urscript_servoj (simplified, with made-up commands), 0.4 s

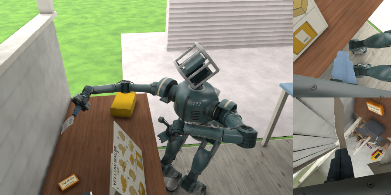R joints 54 71 -33 71 129 -46 68, 610 -480 1026, 85 49 -19, -41 40 -82, 0. L joints 115 36 -103 108 134 -60 -43, 383 10 963, -16 -54 -83, -97 25 2, 0. Torso joints 264. Base. Camera 1118 527 1839, -63 -54 -56, -65 76 0
right: servoj([0.9339, 1.2454, -0.5841, 1.2386, 2.2545, -0.8095, 1.1853])
right: rq_move(255)
left: servoj([2.0156, 0.6256, -1.7989, 1.8767, 2.3304, -1.0502, -0.7469])
left: rq_move(255)
set_torso([0.264])
set_base([0.000, 0.000, 0.0000])

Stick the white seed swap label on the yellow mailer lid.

right: servoj([0.9360, 1.2445, -0.5859, 1.2398, 2.2514, -0.8089, 1.1882])
left: servoj([2.0149, 0.6280, -1.7991, 1.8775, 2.3299, -1.0497, -0.7483])
set_base([-0.025, -0.022, -0.2041])
